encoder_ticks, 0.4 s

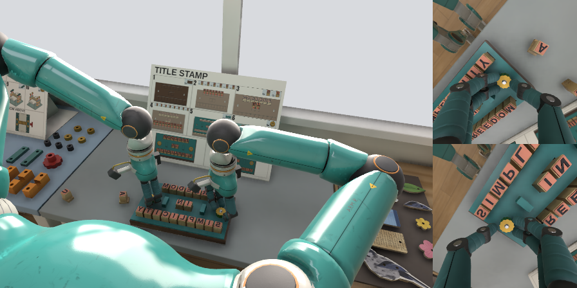R joints 107 58 -63 126 -86 96 -130, 393 -97 851, 0 -1 -100, 74 67 -1, 25, tips 0 -21 145, 12 21 146, -12 20 146. L joints 151 59 -116 128 -72 59 129, 391 102 851, 1 1 -100, 73 69 1, 15, tips 0 16 143, 12 -17 145, -12 -15 144. Torso joints 355. Base. Camera -78 -196 1451, 76 19 -63, 25 -97 1
3265,2711,1326,3487,1074,3136,571,25,0,-21,145,12,21,146,-12,20,146,3764,2724,724,3501,1234,2718,3511,15,0,16,143,12,-17,145,-12,-15,144,355,0,0,2048

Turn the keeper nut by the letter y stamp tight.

3264,2711,1324,3487,1071,3135,503,28,0,-23,145,12,22,147,-12,22,146,3766,2720,717,3501,1233,2711,3580,29,0,24,146,12,-22,147,-12,-22,147,355,0,0,2048
